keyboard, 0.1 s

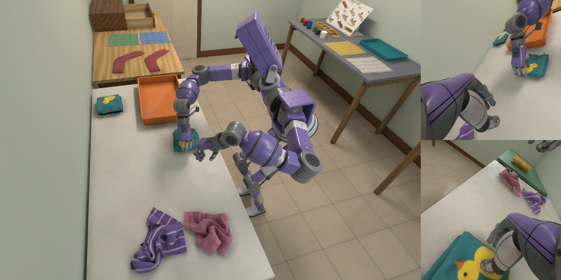R -74 990 940, -3 99 15, 21 15 -97, 35, tips 15 22 125, 21 72 125, 4 72 125, -13 72 122. L 28 812 700, 0 100 0, 91 0 -41, 21, tips 15 -29 124, 21 -65 125, 4 -65 125, -13 -65 122. Base. Camera 1034, 4 71 70, 100 -5 0

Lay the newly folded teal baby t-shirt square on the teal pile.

R> f4 x1 L> x1
